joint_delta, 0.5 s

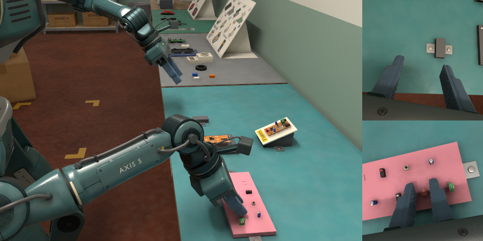R joints 10 31 -14 100 18 -70 -153, 516 -316 30, 55 -7 -83, -13 -99 0, 20. L joints 63 53 -82 116 -140 62 56, 502 170 133, 57 -17 -81, -28 -96 1, 50. Torso joints 451. Base. Camera 279 -791 494, 21 86 -46, 97 -23 1

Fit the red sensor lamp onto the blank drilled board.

R500500500500500500500481 B500500500
